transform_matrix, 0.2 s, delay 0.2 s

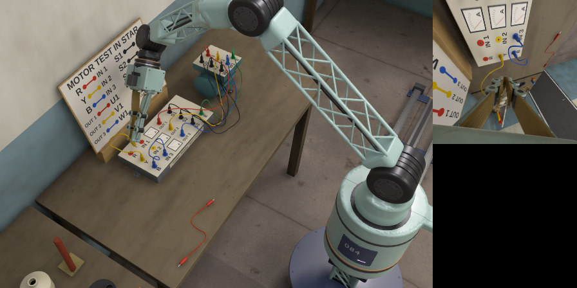R 293 -823 969, 69 22 -69, 11 91 40, 10. Base. Camera 1029 17 2281, -51 -35 -78, -55 83 -1
matrix: -0.715 0.111 0.691 0.293 0.351 0.911 0.218 -0.823 -0.605 0.398 -0.690 0.969; gripper: 0.010
base: 0.000 0.000 0.000

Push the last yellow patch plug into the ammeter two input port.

matrix: -0.652 -0.174 0.738 0.235 -0.025 0.978 0.209 -0.812 -0.758 0.118 -0.641 0.959; gripper: 0.000
